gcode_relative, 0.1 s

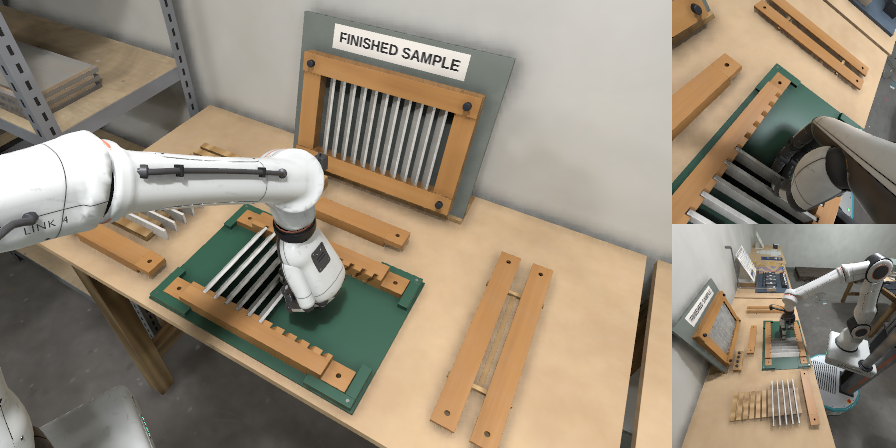R 515 165 37, -22 52 -83, 35 -75 -56, 7, tips 21 53 176, 34 81 178, 9 81 178, -14 58 82, -32 58 75. Base. Camera 283 -320 736, 40 58 -71, 82 -57 0

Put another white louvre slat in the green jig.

G91 G1 X0.0 Y0.0 Z0.0 A0.0 B0.0 C0.0 S7.8
M100 (little) 0.8 -1.4 4.4
